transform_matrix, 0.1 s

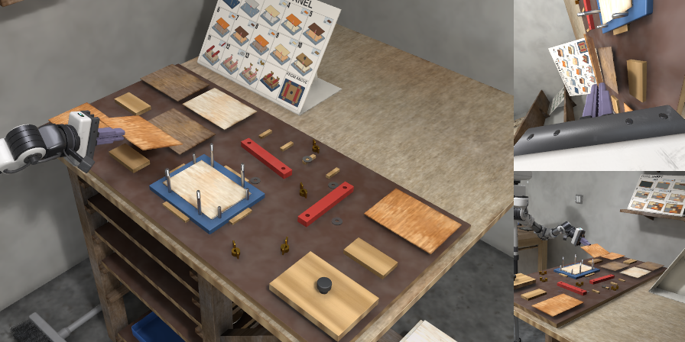R 738 -5 1005, 85 -38 -36, -33 14 -93, 1. Base. Camera -219 -718 1837, 72 28 -63, 36 -93 0
matrix: -0.403 -0.332 0.853 0.738 -0.915 0.141 -0.377 -0.005 0.005 -0.933 -0.361 1.005; gripper: 0.001
base: 0.000 0.000 0.000

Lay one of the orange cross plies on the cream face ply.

matrix: -0.406 -0.362 0.839 0.725 -0.914 0.152 -0.377 -0.048 0.008 -0.920 -0.392 1.032; gripper: 0.000
